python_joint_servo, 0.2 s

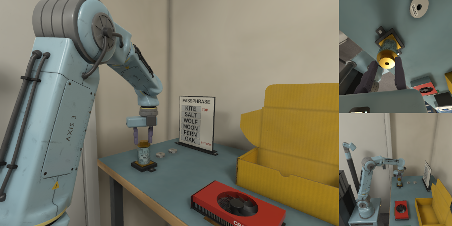R joints -3 11 28 101 -28 81 122, 442 194 951, 0 1 -100, 92 -38 0, 40. Torso joints 319. Base. Camera 74 -295 1125, 69 71 -12, 72 -69 1
arm.servo_j([-0.059, 0.198, 0.483, 1.758, -0.497, 1.420, 2.122])
arm.gripper.move(0.040)
torso.move(0.319)
base.move(0.000, 0.000, 0.000)

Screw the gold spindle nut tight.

arm.servo_j([-0.036, 0.217, 0.539, 1.743, -0.521, 1.421, 1.692])
